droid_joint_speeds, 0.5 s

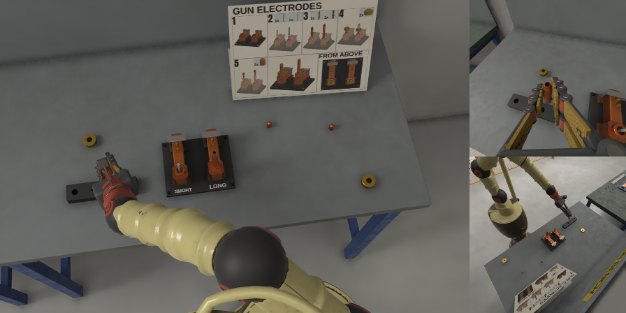R joints -32 -8 54 94 -103 23 -56, 634 254 187, 77 3 -64, 4 -100 0, 15. Torso joints 274. Camera 38 174 1428, 35 -17 -92, -44 -90 0

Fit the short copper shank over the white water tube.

[0.37, -0.46, 0.05, 0.34, -0.21, -0.24, -0.04, 0.94, 0.000]
